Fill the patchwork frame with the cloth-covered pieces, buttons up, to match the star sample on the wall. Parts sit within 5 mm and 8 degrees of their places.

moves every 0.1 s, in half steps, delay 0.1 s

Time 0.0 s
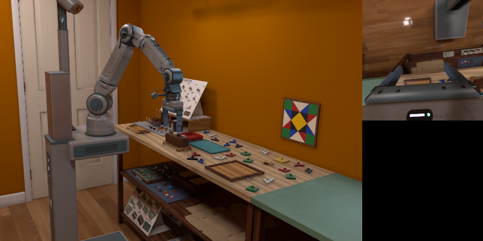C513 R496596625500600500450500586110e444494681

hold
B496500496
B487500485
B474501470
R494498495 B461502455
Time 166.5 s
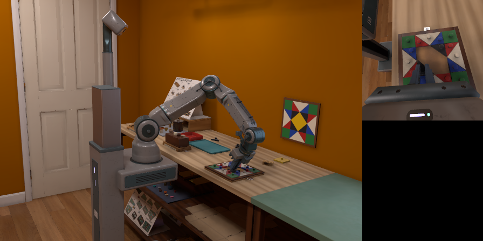C513 R571648644471582549586500550011e544554677

R498504494
R499504496
R499506498
R499506498
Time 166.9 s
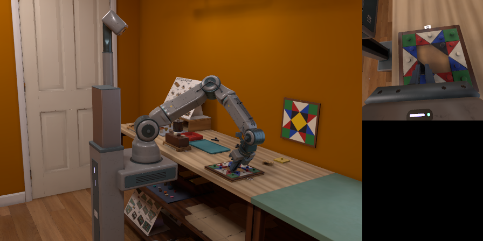C513 R571649644471582549586500550011e545555677

R500504500
hold
R500502500
hold
R500502500500500500510
R500502500500500500505
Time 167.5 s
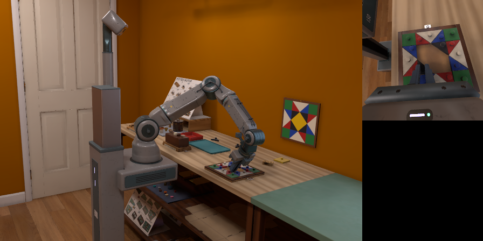C513 R571649644472582549586500550011e545555677

hold
hold
R500498500
R500490500
R501478502
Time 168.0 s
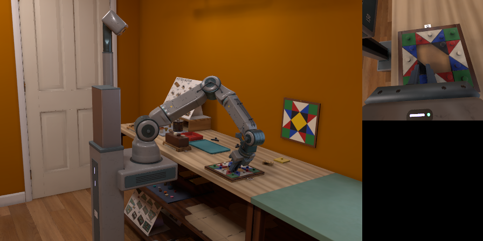C513 R571649644471582549586500550016e545555677

R501466510
R506458525498500499500e480476523
R512460553e474474544
R518468580495500497512
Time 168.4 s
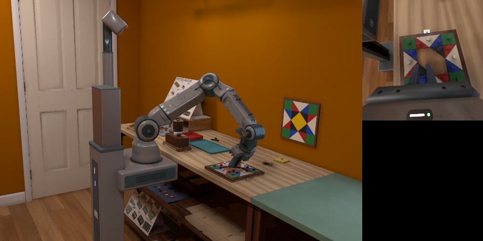C513 R571643646472583549586500550016e542551679

R521476596495502497500
R523480602494502495500
R523484604493500496500
R523488604493500496500e464490561
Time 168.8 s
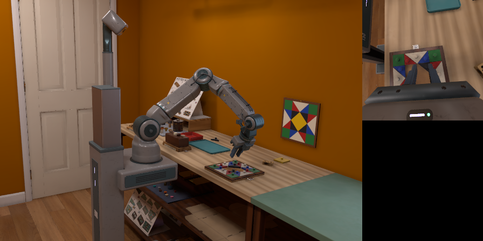C513 R576637667475586545587500549028e532544694

R524492606493502496500e466496559
R524494606494502495500e468498554
R523494604494500495500e471502549
R525496603493500496500e473506548
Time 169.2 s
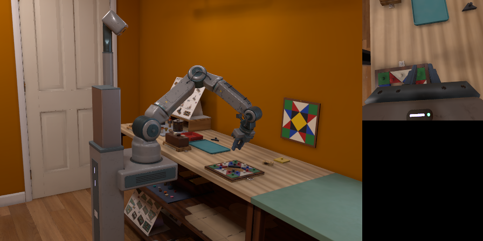C513 R581635690477589540587500549028e525544706

R524498606493502496500e475510547
R524500606494502495500e478512544
R524502606494502495500e482518543
R525504603493502496500e484522543
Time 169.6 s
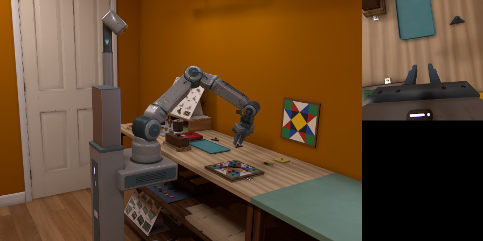C513 R586635709480591536588500548028e521546713

R524504606493500496500e488526541
R523506604494500495500e491532540
R523510604494502495500
R523512604494502495500
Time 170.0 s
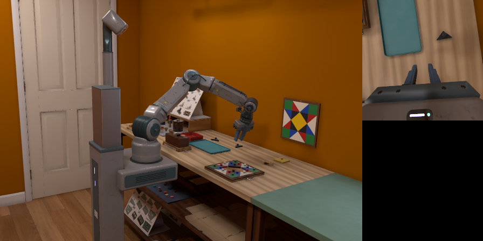C513 R591636732482593531588501548028e519552722

R524516599494500495500
R522520592494500495500
R517526576
R513528557499502498500
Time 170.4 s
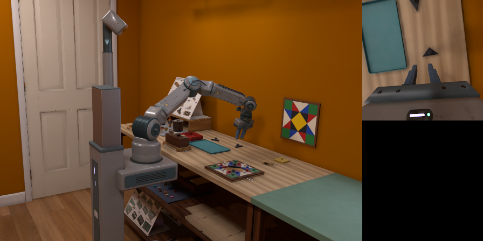C513 R596639753485595527588501547028e520561729

R509526529
R503520511499500498500
hold
R500504500
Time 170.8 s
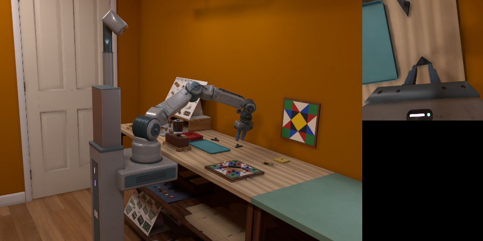C513 R598645761486596526588500547028e522567731

R499500498
hold
R500500500
R499510502
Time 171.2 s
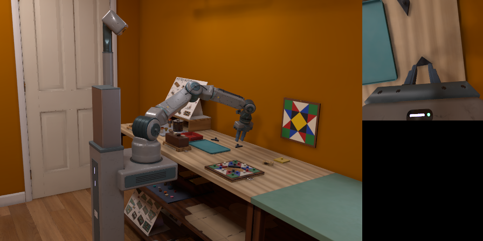C513 R598645761486596526588500547028e522567731

R497520505
R496526507e499516511
R496526507e499516511
R497520505e500512506
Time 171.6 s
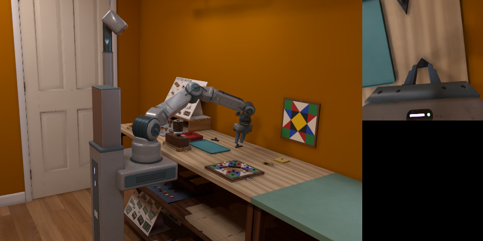C513 R598649762486596526588500547028e522569732

R499510502
R499504502
hold
hold
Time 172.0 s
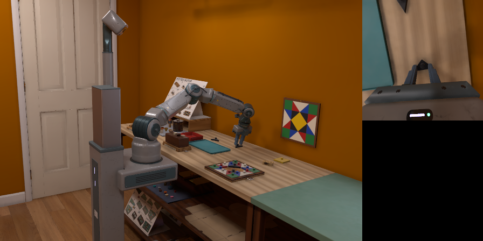C513 R597651763486596526588500547028e522571733

R500500500500500500471
hold
hold
hold
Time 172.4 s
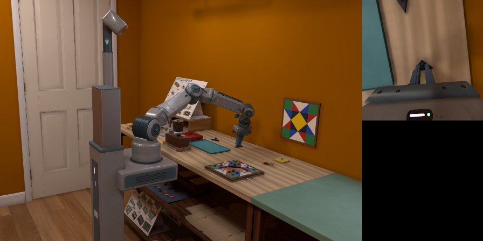C513 R597651763486596526588500547011e522571733

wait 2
R502490499
R501478496
R495464485500498500500
R491458469500496500500
R483456443500490500500
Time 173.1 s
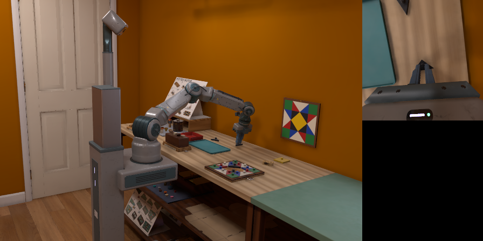C513 R597647762486596526588500547011e521568732

R475460418500482500500
R470468401501478502500e483450478
R468476395501476502500
R467482393498476501500
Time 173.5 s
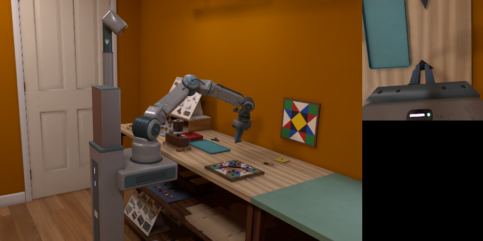C513 R592639746484595525582499557011e518557728

R467484391498476501500
R466488389498476501500
R466490389498476501500e497468470
R466492389498476501500e499472469
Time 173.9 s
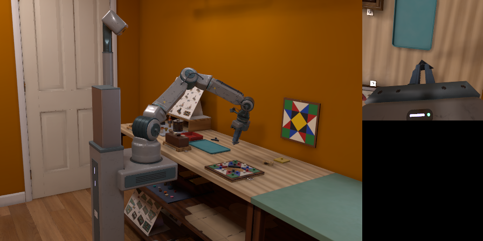C513 R584635720479596521570499572011e515546720

R467494391501476502500e504474465
R470496388501476502500e508476464
R468500388498476501500
R467502391498476501500
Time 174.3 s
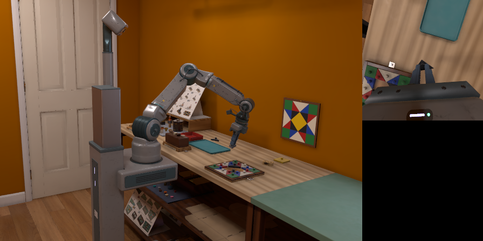C513 R577634697476595517556499583011e516540712

R467504391498476501500
R469506390500476500500
R469512392500476500500e516492464
R471518398500478500500e522500468
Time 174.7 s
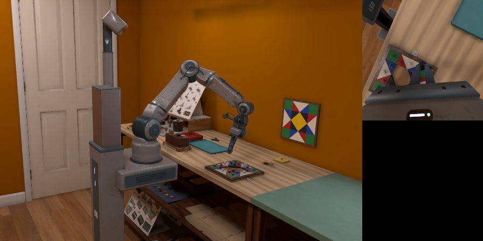C513 R571635676473595513543500590011e518537705

R475524409498482501500
R480532435498490501500
R488540462
R495534485
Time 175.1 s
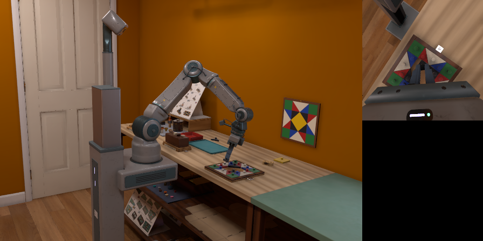C513 R565641657472595509531500595011e524539698

R498524494
R500512500
hold
hold
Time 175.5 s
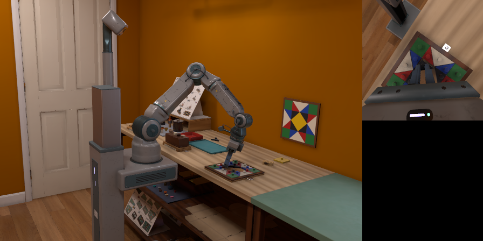C513 R564646656472595509531500595011e526540698

R500500500
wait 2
R500504500
R501508502500498500500
R501512502
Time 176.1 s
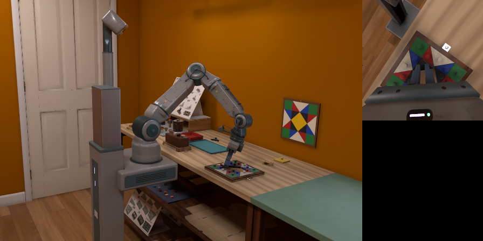C513 R565647656472596509530500595011e526540698

R500512500
R496510499
R494506500
R494504502
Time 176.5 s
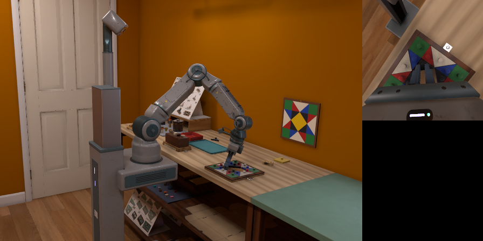C513 R564649656472595509530500595011e527541698

R496502501
R498504501
R498506501
hold
hold
